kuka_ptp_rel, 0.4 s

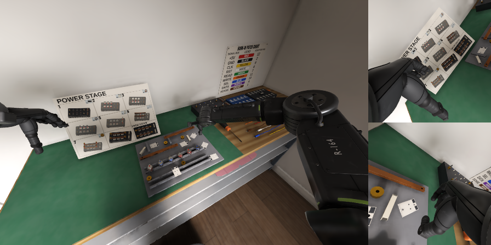R joints 101 32 -124 89 59 -48 80, 626 -158 49, 0 0 -100, 100 -7 0, 23, tips 13 15 90, 13 64 91, 5 37 63, -8 34 56, -18 33 50. L joints 150 85 -122 127 86 -81 42, 425 332 282, 0 0 -100, -100 0 0, 81, tips 13 10 103, 18 -89 104, 3 -90 105, -11 -90 102, -24 -88 86. Torso joints 713. Base. Camera 138 -10 540, 75 -10 -65, -13 -99 0

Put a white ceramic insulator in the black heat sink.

R: PTP_REL {A1 -0.01, A2 1.38, A3 -0.70, A4 -2.01, A5 8.06, A6 10.75, A7 -20.93}
R: GRIP(22.9)
L: PTP_REL {A1 -0.05, A2 0.03, A3 -0.05, A4 0.03, A5 -0.07, A6 0.06, A7 0.02}
